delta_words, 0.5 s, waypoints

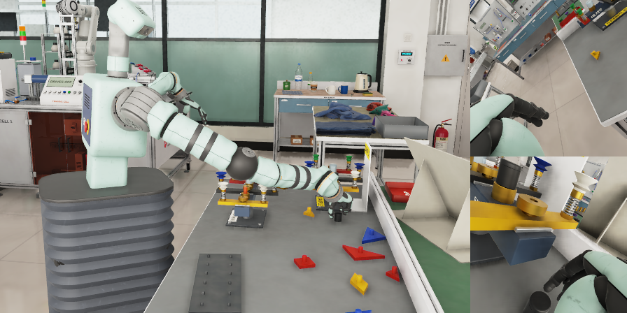R 346 557 1545, -4 92 39, 93 -10 35, 24, tips 13 14 105, 13 64 105, 5 37 62. L -174 344 2065, 0 100 0, -98 0 -22, 81, tips 13 10 103, 18 -89 104, 3 -90 105. Base. Camera 1382, 0 23 97, 100 -1 0

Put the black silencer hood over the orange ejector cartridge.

R right 1 away 1 close 12t500508500i500492500m500500500 L right 0 B500500500
